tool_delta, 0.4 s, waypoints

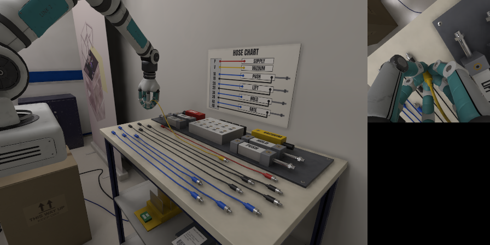R -184 226 992, -10 99 13, 63 16 -76, 7, tips 0 -17 144, 11 -4 146, 5 6 144, -6 6 145, -12 -4 145. Base. Camera 324, 0 30 95, 100 1 0

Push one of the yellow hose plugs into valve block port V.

R528575437483496467503t500519488i468511473m485478479r517477478l532510473 B500500500
